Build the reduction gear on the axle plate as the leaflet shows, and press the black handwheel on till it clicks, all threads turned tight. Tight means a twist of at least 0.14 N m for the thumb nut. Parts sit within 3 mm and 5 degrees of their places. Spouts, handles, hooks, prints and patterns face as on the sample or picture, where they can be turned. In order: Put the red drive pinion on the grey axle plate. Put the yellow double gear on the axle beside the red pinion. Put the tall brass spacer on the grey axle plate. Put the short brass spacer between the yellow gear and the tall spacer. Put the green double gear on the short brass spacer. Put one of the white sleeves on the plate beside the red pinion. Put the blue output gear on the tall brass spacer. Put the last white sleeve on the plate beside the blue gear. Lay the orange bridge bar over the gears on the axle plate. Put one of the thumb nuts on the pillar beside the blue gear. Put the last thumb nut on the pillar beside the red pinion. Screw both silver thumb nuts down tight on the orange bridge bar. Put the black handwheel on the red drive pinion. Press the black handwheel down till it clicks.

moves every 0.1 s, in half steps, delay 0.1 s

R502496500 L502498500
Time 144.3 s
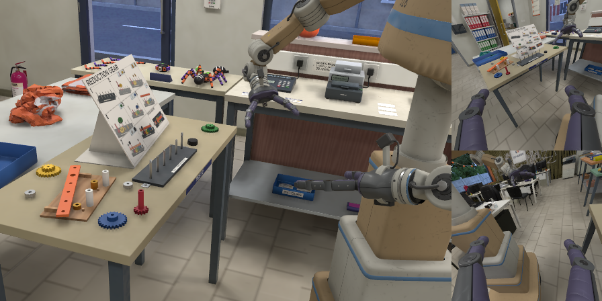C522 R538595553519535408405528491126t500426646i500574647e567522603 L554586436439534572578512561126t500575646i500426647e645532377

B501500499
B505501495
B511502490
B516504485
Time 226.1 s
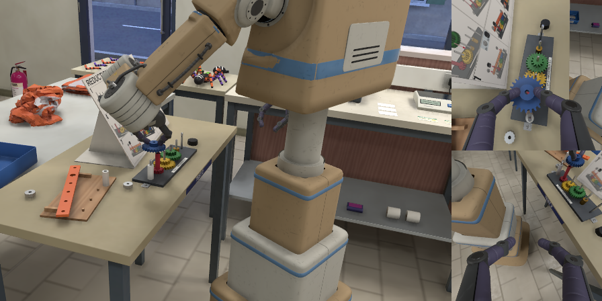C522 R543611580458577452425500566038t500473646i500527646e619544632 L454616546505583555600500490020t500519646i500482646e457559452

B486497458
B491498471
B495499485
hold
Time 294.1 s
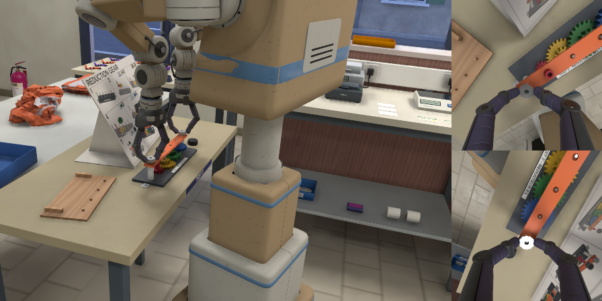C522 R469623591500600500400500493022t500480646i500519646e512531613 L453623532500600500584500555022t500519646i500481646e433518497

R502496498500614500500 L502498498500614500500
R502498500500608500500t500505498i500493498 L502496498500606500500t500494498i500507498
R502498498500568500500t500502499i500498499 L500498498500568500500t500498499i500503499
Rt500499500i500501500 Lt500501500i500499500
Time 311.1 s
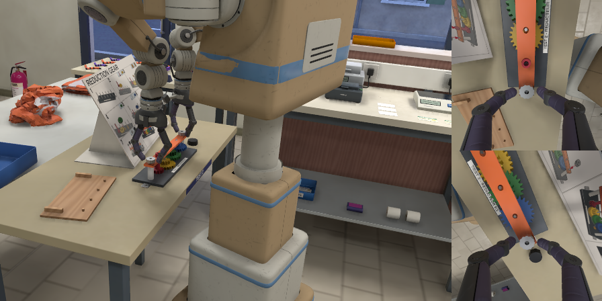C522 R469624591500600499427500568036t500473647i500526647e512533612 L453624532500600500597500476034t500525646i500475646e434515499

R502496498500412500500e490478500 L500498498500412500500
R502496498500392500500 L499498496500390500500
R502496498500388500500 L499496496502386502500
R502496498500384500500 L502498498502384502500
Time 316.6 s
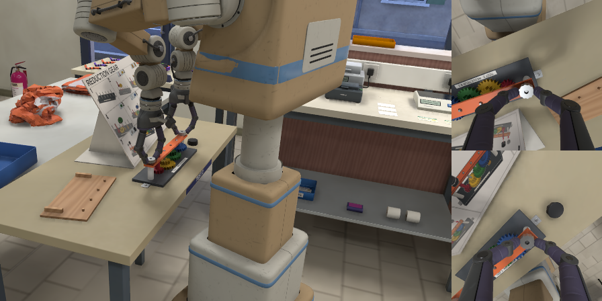C522 R469624591500600500593500538022t500481646i500520646e508523612 L453624532500600500438500422022t500519646i500480646e431525493

R502496498500608500500 L504498497500608500500
R504498497502606500500 L502496498500606500500
R504498497502608500500 L502496498500608500500
R502496498500606500500 L502498498500608500500e503496506
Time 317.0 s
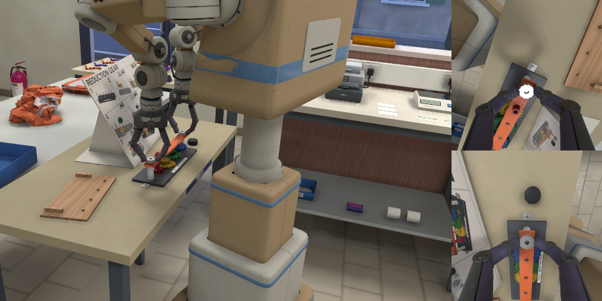C522 R469624591500600500592500461022t500481646i500520646e510528612 L453624532500600500401500489022t500519646i500481646e432519496

R501496496500606500500e504514497 L502496498500606500500e500502500
R501496496500608500500e499506496 L501496496500606500500e500504498
R501496496500608500500e495498497 L501496496500608500500e500504498
R501496496500606500500 L501498496500608500500
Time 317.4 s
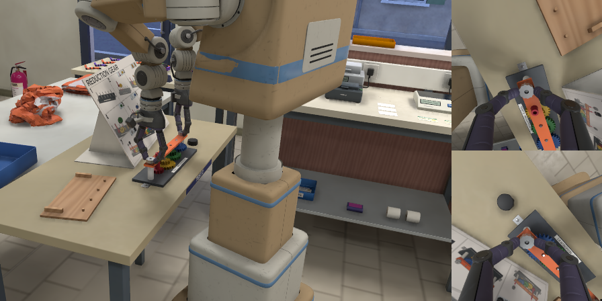C522 R469624591500600500538500408022t500481646i500520646e512531612 L453624532500600500421500562022t500519646i500481646e433518497

R501496496500606500500e497502496 L501498496500606500500e500500500
R502496498500602500500 L501496496500600500500
R501496496500564500500 L499496496500564500500
hold
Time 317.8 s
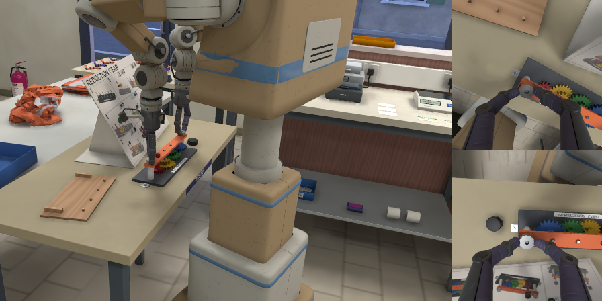C522 R469624591500600500467500405022t500481646i500520646e512532613 L453624532500600500482500598022t500519646i500481646e433518497

hold
hold
R502496498502544500500e491490496 L500498498500544500500e497510494
R502496498502588500500e491488498 L502498498500588500500e497514493
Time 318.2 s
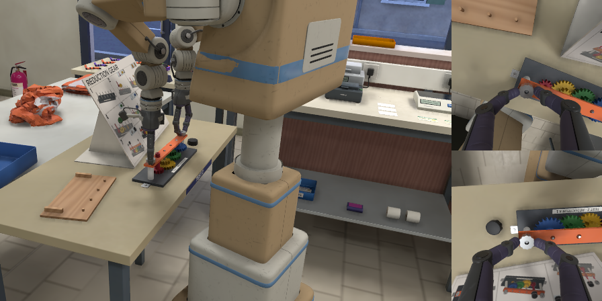C522 R469624591500600500460500408022t500481646i500520646e512533612 L453624532500600500490500599022t500519646i500481646e433517497

R499496496500604500500 L501496496500604500500
R500496498500604500500e498502498 L499496496500604500500e502498500
R502496498500606500500e497498496 L500498498500606500500e497506496
R502496498500608500500e496496499 L500498498500608500500e500504498
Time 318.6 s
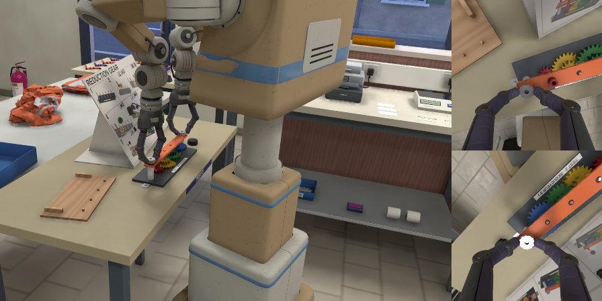C522 R469624591500600500408500460022t500481646i500519646e512532612 L453624532500600500561500579022t500519646i500481646e433518497

R502498498500606500500e498498498 L500496498500606500500e500498502
R502496498500606500500e498498498 L502496498500606500500
R502496498500606500500 L501498496500606500500
R502496498500600500500 L503498493500600500500
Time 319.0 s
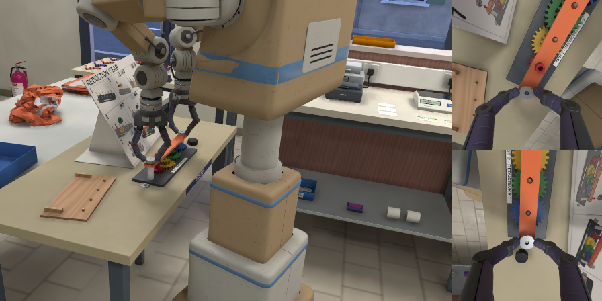C522 R469624591500600500407500536022t500481646i500519646e512531612 L453624533500600500599500513022t500519646i500481646e433518497

R502496498502564500500 L501496496500564500500t500494498i500507498
Lt500493498i500508498
hold
Li500509497
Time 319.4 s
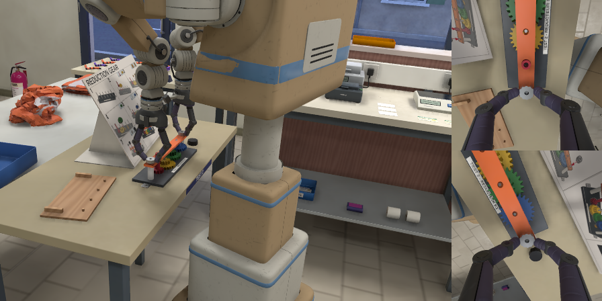C522 R470624591501600500427500568022t500481646i500519646e513534612 L453624533500600500597500476022t500519646i500480646e435514500

Rt500505499i500493498 L499498494t500495498i500507498
Rt500502500i500498500 Lt500498499i500502499
Rt500499500i500501500 L499498494500500500500t500501500i500499500
Rt500497500i500503500 Lt500503500i500497500
R499498496t500496500i500505500 Lt500505500i500495500
Lt500506499i500494500
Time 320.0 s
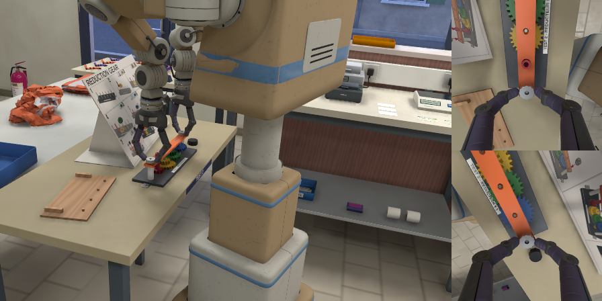C522 R469624591500600500427500568025t500479646i500521646e512534612 L453624532500600500597500475026t500521646i500479646e434514499

Rt500497500 Li500497500
Lt500502500
R502496498500492500500t500498500 L504498497500492500500
R502496498500454500500 L502498498500454500500
